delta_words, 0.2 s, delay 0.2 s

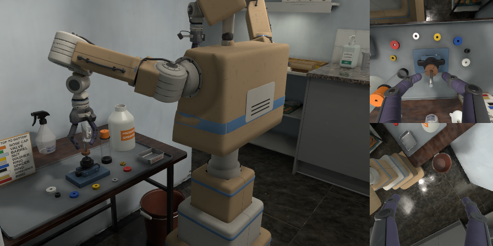R 53 244 1445, 0 100 0, -21 0 98, 126, tips 0 -74 146, 0 74 147. L -371 493 1065, 0 100 0, -65 0 -76, 41, tips 0 30 146, 0 -28 146. Base. Camera 645, 1 35 94, 100 -2 0

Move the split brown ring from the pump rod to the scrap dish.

R right 0i500500500 L down 29 tipaway 0 open 1t500500500i500500500 B500500500
